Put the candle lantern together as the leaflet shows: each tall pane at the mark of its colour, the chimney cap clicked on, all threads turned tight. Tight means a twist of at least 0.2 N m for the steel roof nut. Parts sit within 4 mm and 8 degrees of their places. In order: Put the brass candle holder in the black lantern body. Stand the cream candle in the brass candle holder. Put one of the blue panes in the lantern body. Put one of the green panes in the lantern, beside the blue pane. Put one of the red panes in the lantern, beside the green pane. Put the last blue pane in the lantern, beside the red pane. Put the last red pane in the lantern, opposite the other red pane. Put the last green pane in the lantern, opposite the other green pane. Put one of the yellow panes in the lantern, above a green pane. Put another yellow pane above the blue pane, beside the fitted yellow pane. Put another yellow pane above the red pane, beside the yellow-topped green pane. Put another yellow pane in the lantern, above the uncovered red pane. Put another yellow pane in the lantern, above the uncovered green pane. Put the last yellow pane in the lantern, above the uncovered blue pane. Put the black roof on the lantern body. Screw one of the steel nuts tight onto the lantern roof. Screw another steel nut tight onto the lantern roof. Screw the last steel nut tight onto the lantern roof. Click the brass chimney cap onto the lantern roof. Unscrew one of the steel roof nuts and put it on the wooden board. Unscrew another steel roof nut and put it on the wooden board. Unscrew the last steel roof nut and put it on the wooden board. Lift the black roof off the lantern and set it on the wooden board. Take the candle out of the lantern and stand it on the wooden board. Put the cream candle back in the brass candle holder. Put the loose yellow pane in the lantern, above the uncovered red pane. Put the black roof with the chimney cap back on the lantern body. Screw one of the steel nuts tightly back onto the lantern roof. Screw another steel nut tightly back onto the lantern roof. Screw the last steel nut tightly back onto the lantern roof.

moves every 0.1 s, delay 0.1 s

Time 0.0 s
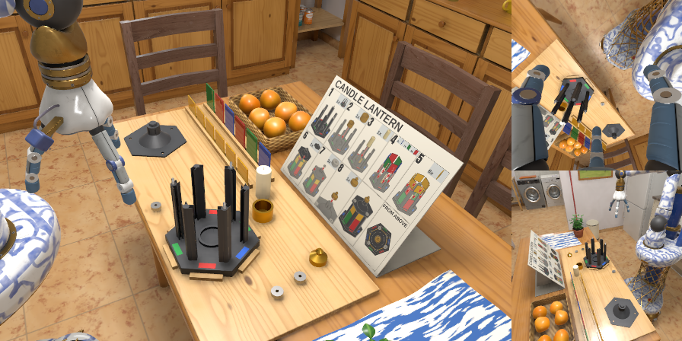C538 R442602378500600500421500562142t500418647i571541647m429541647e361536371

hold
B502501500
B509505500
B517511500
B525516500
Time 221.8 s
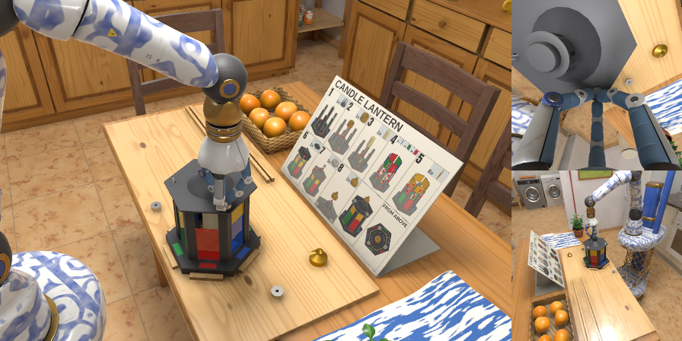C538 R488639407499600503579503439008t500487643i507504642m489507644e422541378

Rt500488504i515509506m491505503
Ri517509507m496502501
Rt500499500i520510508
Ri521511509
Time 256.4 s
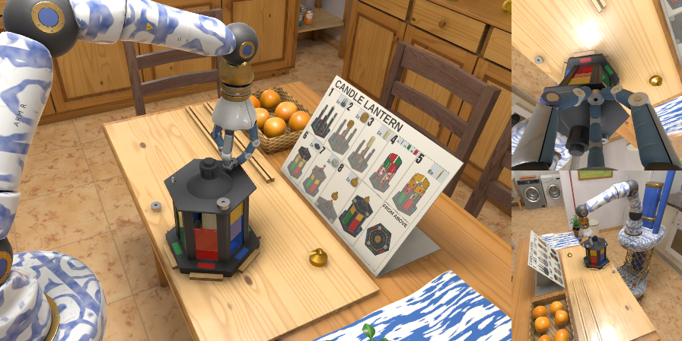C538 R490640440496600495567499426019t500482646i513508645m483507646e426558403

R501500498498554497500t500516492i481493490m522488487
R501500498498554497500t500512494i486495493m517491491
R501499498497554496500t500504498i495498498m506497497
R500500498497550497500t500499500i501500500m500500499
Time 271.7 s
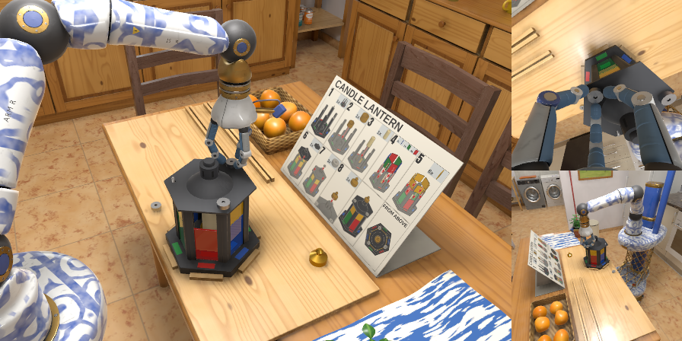C538 R490639440498600495458494409027t500477647i517510645m480510647e419563410

R499499500501446503500t500501499i502501501m501502500
R500500500502447503500t500505498i498498499m505499498
R501499500502447504500t500501500i501500501m502501500
R500499500501446504500t500503499i497498499m504498499
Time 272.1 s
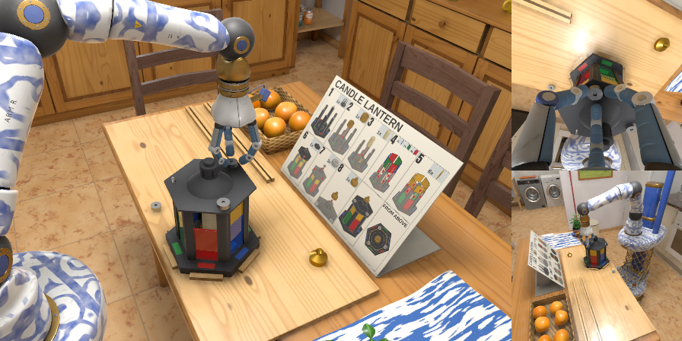C538 R490638440499600496538497407027t500478646i518511646m481511646e422558404

R500500500501446503500t500505498i493496497m507496497
R499500500502446503500t500499501i502501501m499501501e506495491
R500500500502446503500
R500500500501447503500t500496502
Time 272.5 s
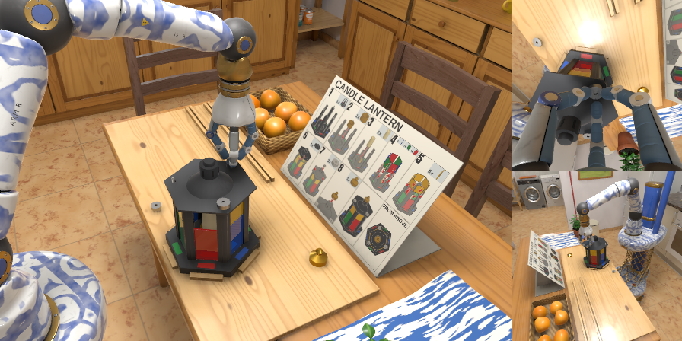C538 R490638440498600496594501465017t500482645i513508644m486508644e426555400

R500500500501447503500
R500500500502446503500
R500500500502446503500m499500500
R499500500502447503500
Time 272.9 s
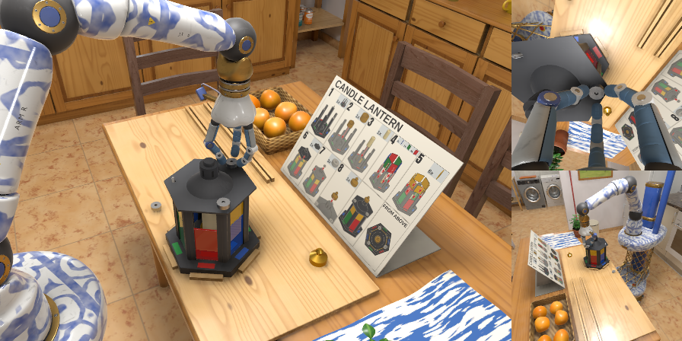C538 R490638440497600496589504545027t500479647i519511647m482511646e429553396

R499499500502447502500
R500499500502446502500e505498494
R500500501501446503500
R500500501501446503500
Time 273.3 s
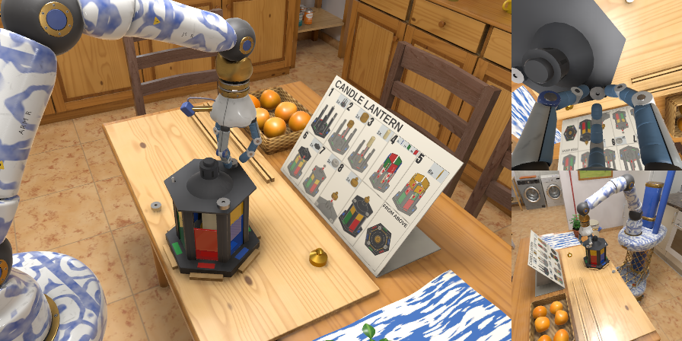C538 R490638439498600496527504596028t500478647i519511647m481511646e432552392

R500500500502447503500
R500500499502447502500
R500500500502446502500
R499499500501446503500
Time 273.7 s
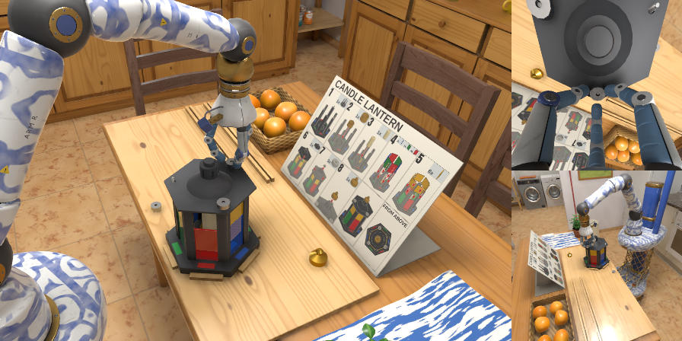C538 R490638440498600496448502585028t500478647i519511647m481511646e436551388

R499500500501446503500
R500500500502447502500
R500500500502447502500e505499495
R500500500502446503500
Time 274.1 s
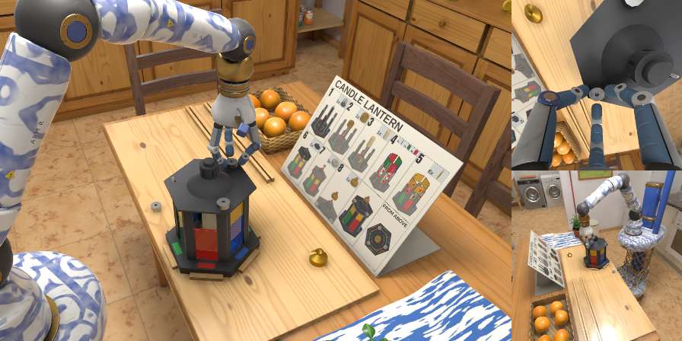C538 R490638440498600496402499519028t500478647i519511647m481511646e440551385

R500500500502450503500
R500499499501470501500
R500499500500490500500
hold
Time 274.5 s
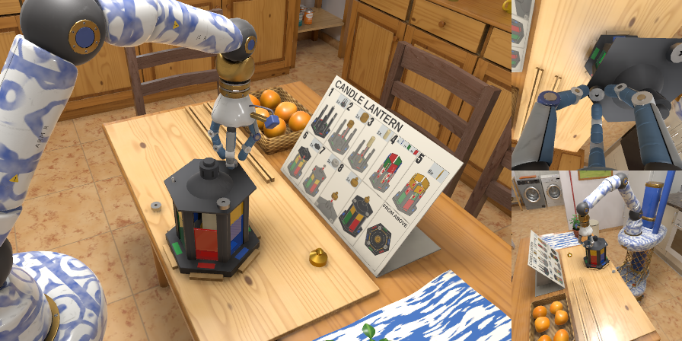C538 R490638439498600496411496454028t500478647i519511647m481511646e442551383

hold
hold
hold
R500504500
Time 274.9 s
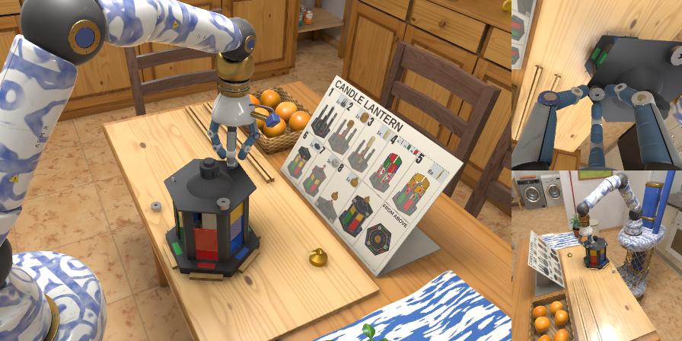C538 R490638440498600496412496453028t500478647i519511647m481511646e442551383

R500508499t500503500i497498500m502499500
R500507499t500503499i496497499m504498499
R500504500t500513494i485491492m515491492
Rt500502500i498499500m500500501
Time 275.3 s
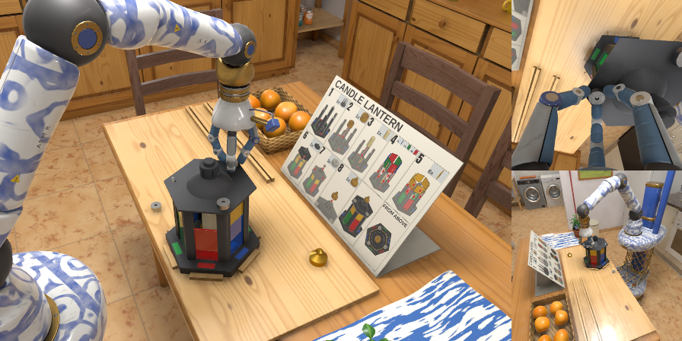C538 R490640439498600496412496453023t500481646i517510647m483510646e443552383

R500500500500504500500t500506498i491495496m508495497
R500500500500524499500t500513495i482491491m517490491
R500501500499545498500t500519490i475487484m524486484
R500500500498555497500t500516492i478489487m521487487
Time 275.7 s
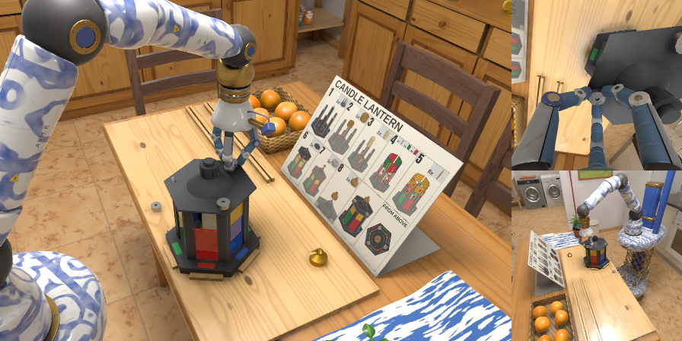C538 R490641439497600496403497476019t500484646i516508646m484510646e442551384

R500500501498557497500t500513493i481491489m517489489
R500500500498557498500t500511494i483493490m515489491
R501500500498557498500t500510495i483495492m513490492e491502511
R501500500498557497500t500510495i484495492m513490493
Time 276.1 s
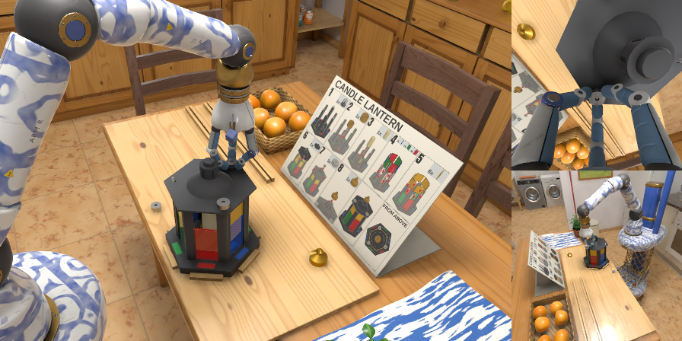C538 R490641439497600496419500559019t500484646i516507646m485510646e439551387

R501500501498557497500i483495492m513490492
R501500500498557497500t500511495i482495491
R502500500498556497500m514490492
R502499500498556497500t500512494
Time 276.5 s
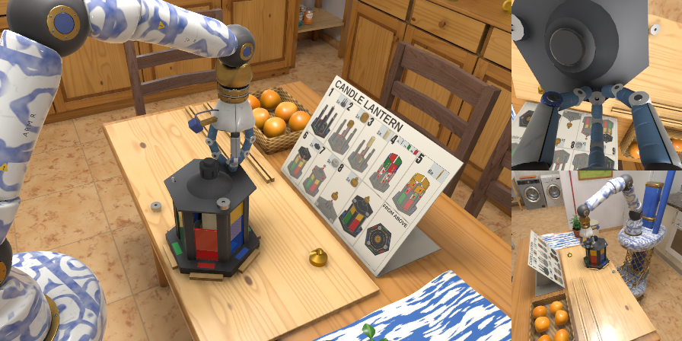C538 R489641440498600496493504600019t500483646i516508646m485509645e434552391

R502499500498557497500
R502500499498557497500
R502499499498557497500e491504511
R502499499498557497500
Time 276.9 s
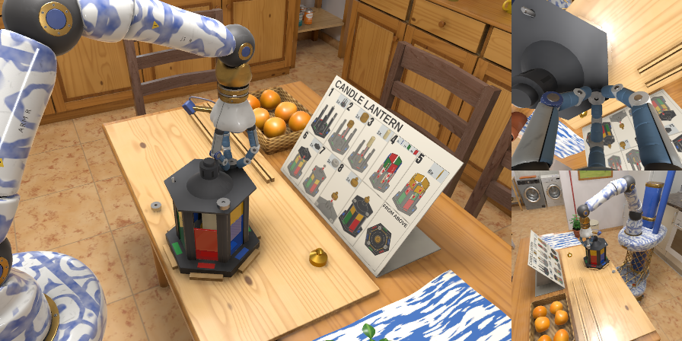C538 R489641440497600496572505569019t500483646i516507645m485509645e431553394

R502499499498557497500
R503499498499557497500
R502499498498557497500t500510495i487496494m511492494
R502499498498557497500t500504498i495500498m503497498e490508513
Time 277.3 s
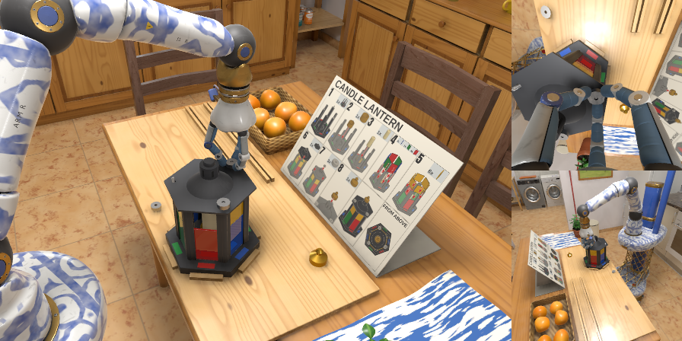C538 R489641440497600496599502490019t500482646i517506645m486510646e427555399

R502499499498554497500t500500499i499502500m498498500
R501499499499533498500t500500499i501502500m496499500
R501499499499511499500t500500499i502502500m496498500
R501497499t500499500i502502500m497500500
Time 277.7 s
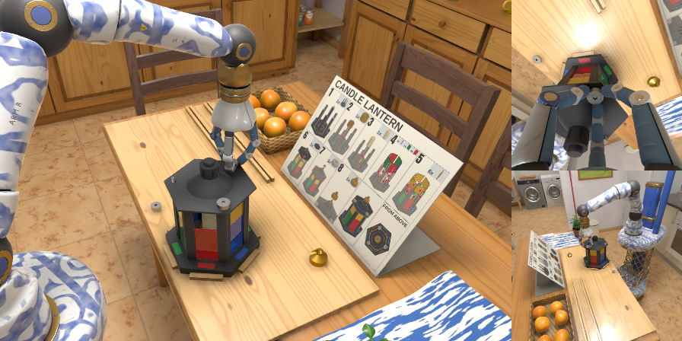C538 R490641440497600496575499434023t500479646i517507646m484511646e424558403

R500495500500497500500
R500494500501481501500
R500494500501465501500t500501499
R500496500501458501500t500500499i501501500
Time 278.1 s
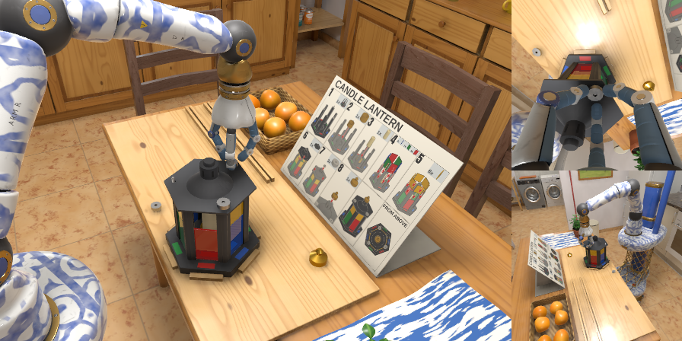C538 R490638440498600496586500450027t500478646i519508646m481511646e424557402

R499499500501456502500t500499500i501503501m499501501
R500500499501456503500t500500501i500502501m500500501
R500500500501457503500i500502501
R500499500502457501500
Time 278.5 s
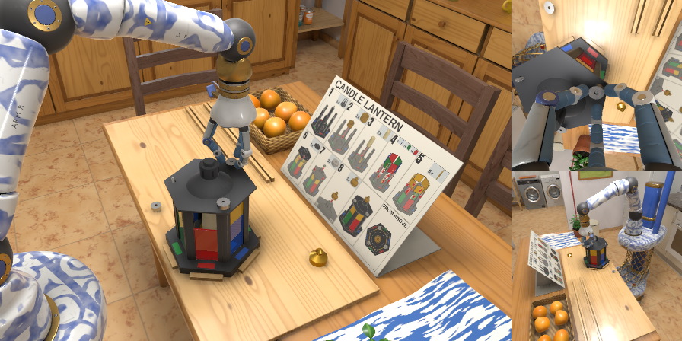C538 R490638439498600496599503514028t500478646i519511646m481511647e427554398

R500500500503460500500e502494492
R500500500503475500500
hold
hold
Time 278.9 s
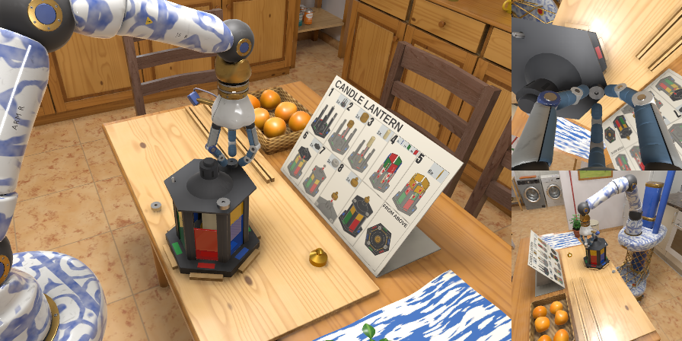C538 R490638440499600499582501558028t500478647i519511647m481511647e429552394

hold
hold
R498503500
R497506500t500503500i498499500m503498500
R498506500t500503499i496498499m504497499
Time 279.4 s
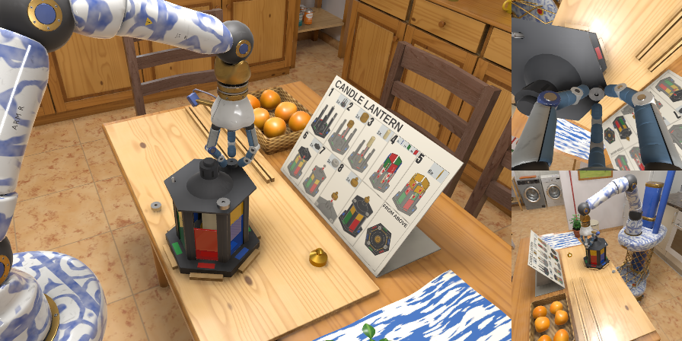C538 R489639440499600499582501557028t500479647i519511647m481511647e429552394

R499504500t500512495i485491493m516491492
Rt500502500i497498500m501500500
Rt500505498i493496497m508495496
Rt500511495i486492492m515491491
R500501500500501500500t500517491i479487486m523486485
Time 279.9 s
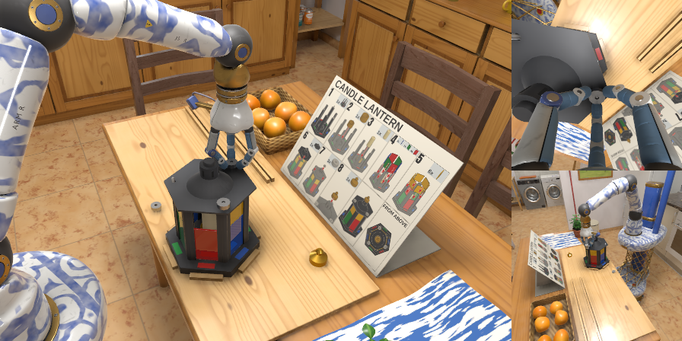C538 R489640440499600499582501557022t500482646i516510646m483510647e429552394

R500501500500507500500t500514493i482489489m520488488
R500500499499513500500t500512495i485491492m516489491
R499500500499516500500t500514493i482490490m518487489
R499500500500517499500t500517492i478489487m520485487
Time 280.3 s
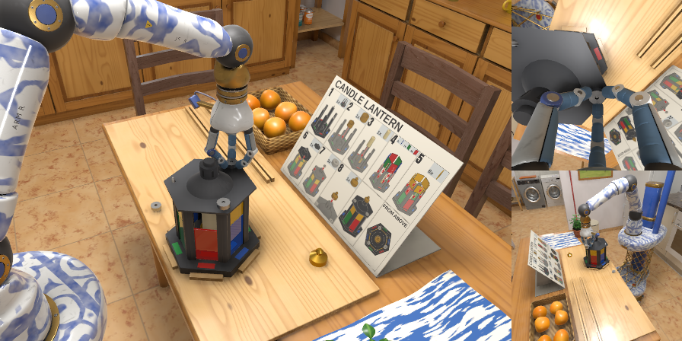C538 R489640440499600499587502549019t500483646i516508645m486511645e428552395

R499500500500517499500t500518490i476489485m522483485
R500500500500517500500i475490485m520483485
R500500501500517500500t500517491i475492486m519484487
R500500501500516500500
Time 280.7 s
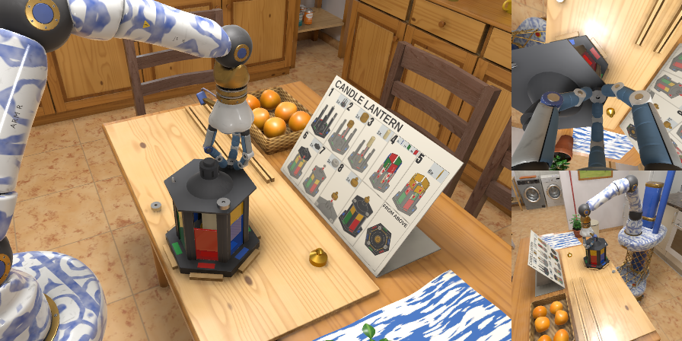C538 R489640439499600499597501525018t500484645i518506646m487509645e427553396

R500500501500512500500i474494486m517486488
R500500501500509499500
R500500501500507499500
R501500501500506500500t500516492i473495486m516486489
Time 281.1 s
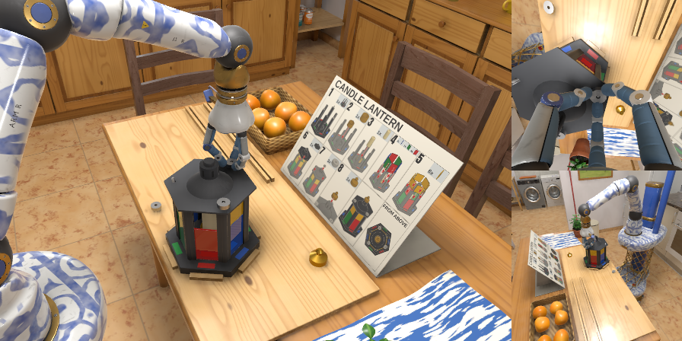C538 R489640439499600499600501507018t500484645i519506646m487509645e426553397

R501500501500506500500
R501500501500506500500i473496486
R501500501500506500500
R501500500500506500500t501515492i473497486m517484488
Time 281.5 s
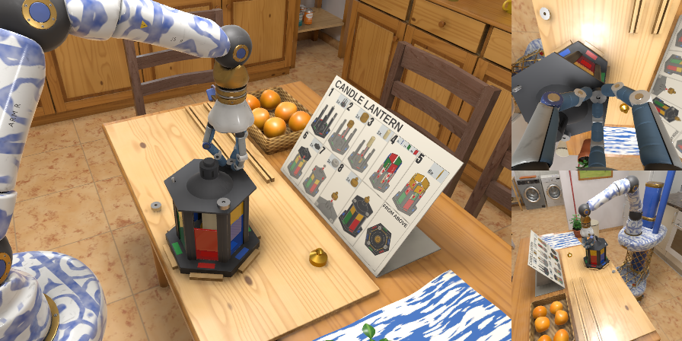C538 R489640440499600499600501499019t500484645i518506645m486510645e426553397

R501500500500506499500t501515492i474499487
R501500500500506499500
R501500499500506500500
R501500499500507500500t501515492i474500488m517483488
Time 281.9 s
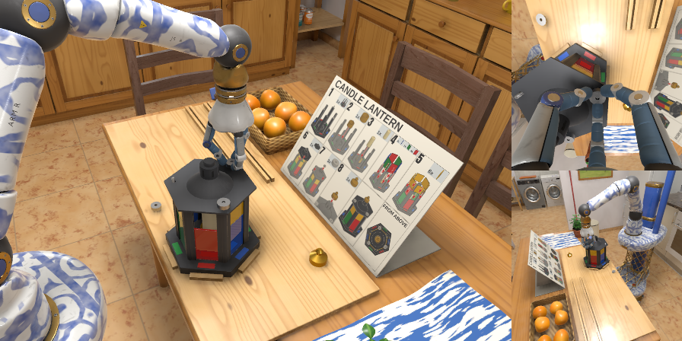C538 R489640440499600499599501490018t500484645i516505645m486510646e425554398

R501500499500511500500
R500500499500514500500t501515492i474501488m516482488
R500500499500512500500
R501500499500509500500t501514493i474503488m515480488
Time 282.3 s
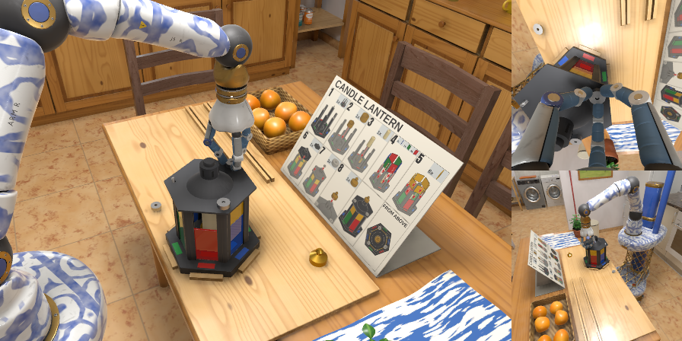C538 R489640440499600499597501475018t500484645i516505645m486511646e425554399

R501500499500507500500
R500500498500506500500t501515492i473503487m515479487
R500500498500507500500
R500500498500507500500e497503504
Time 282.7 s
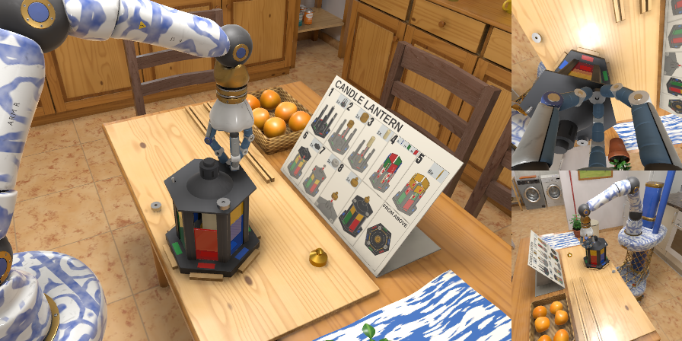C538 R489640440499600499594501465018t500484645i516505645m486511646e425554399

R500500499500498500500t501514492i473503488m514478487e500500500
hold
hold
hold
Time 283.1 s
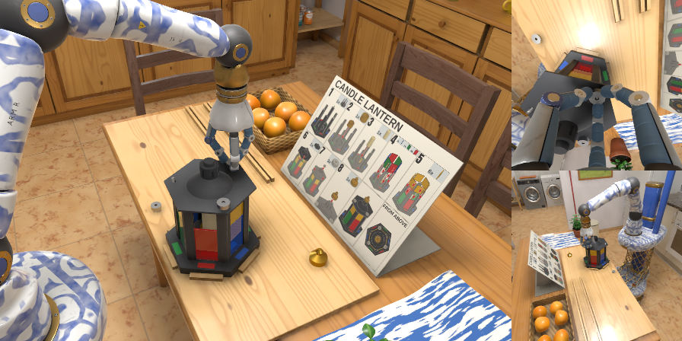C538 R489640440499600499594501465018t500484645i516506645m485511646e425554399

hold
R500500499500500500500t501516492i472502487m518477485
Rt501516492
Rt501516492
Rt501516492m518477485
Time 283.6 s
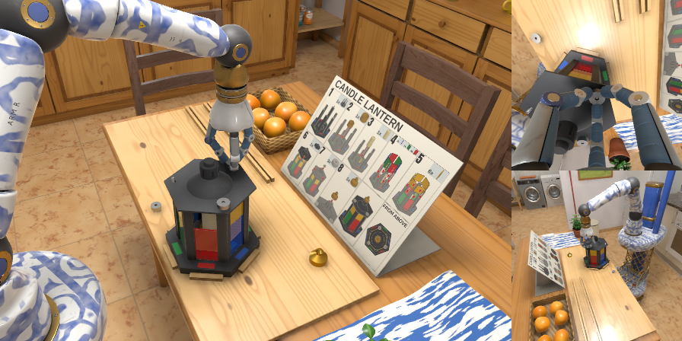C538 R489640440499600499594500466018t500484645i515507645m484510646e425554399

Rt501511495i481497491m514484490
R500499499t500503499i494500498m504495498
Rt500499500i500501500m500501500
Ri501502500m499501500
R500500499500501500500t500499499i501502500m498500500
Rt500499500m498500500
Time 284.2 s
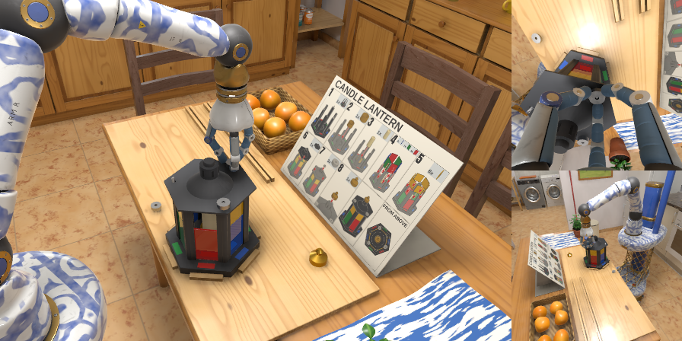C538 R489640440499600499594501465023t500482646i518507646m483512647e425554399

Rt500499500i500502500
Rt500499500
Ri499501499
hold
hold
R499499500
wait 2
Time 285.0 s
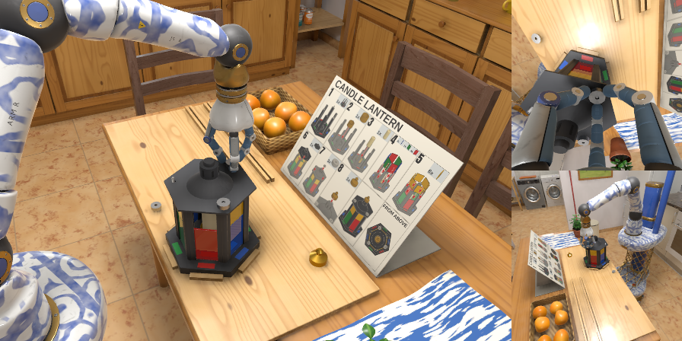C538 R489640440499600499594501465026t500480646i518509645m481512647e424554399

R500498500
R500493500i499499500
R500485500t500497500i502501500m497501500
R499473500500498500500t500494501i505504501m495502500
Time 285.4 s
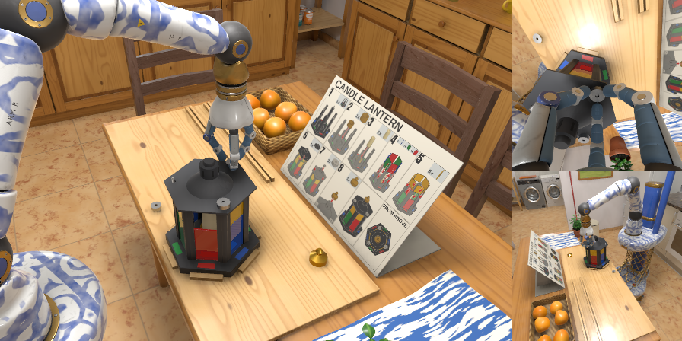C538 R489638440499600499594501465025t500480646i518509645m481512647e424554399

R495464502500493500500t500493501i506504501
R483465505500483501500i504504501
R470474509500473501500t500497500m498501500
R461493512500466501500
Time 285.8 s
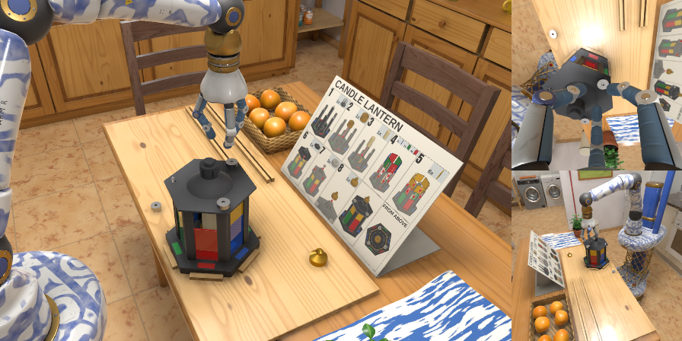C538 R484624441499600499599501483038t500473647i523513646m477514647e422550394

R456509513500463501500
R455516513500462501500
R456518513500461500500
R457521512500461500500
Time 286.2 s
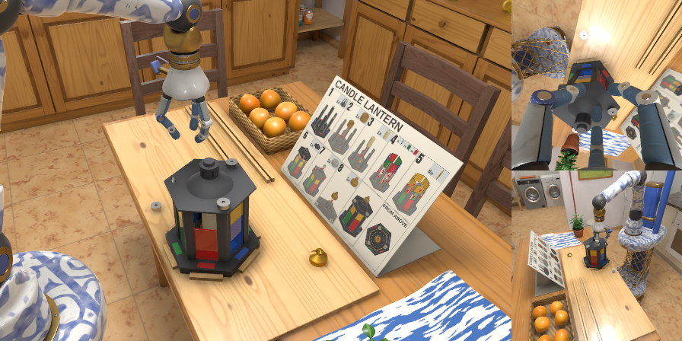C538 R464628446500600499592501539039t500472646i523513646m476514647e415545388

R460525511500462501500
R465531510500462501500
R472538508501461501500e495505509
R480543505501461501500
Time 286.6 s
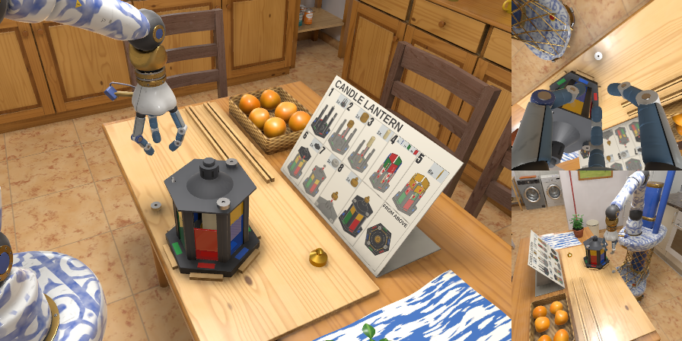C538 R448641451500600499554501584039t500472646i523513646m476514647e411544387

R487546502501463501500
R493549501501467501500
R496550500501474500500
R498546499501485500500
